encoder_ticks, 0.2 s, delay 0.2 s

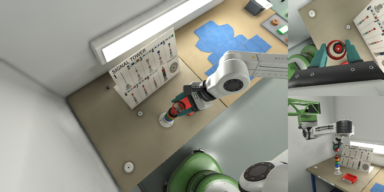R joints 101 99 -102 134 -72 51 -43, 603 -75 307, 21 45 -87, 91 -42 1, 49. Torso joints 497. Base. Camera 602 138 860, 22 -25 -94, -70 -72 2
3199,3174,882,3575,1229,2624,1564,49,497,0,0,2048

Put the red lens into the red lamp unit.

3192,3158,854,3569,1200,2613,1566,46,497,0,0,2048
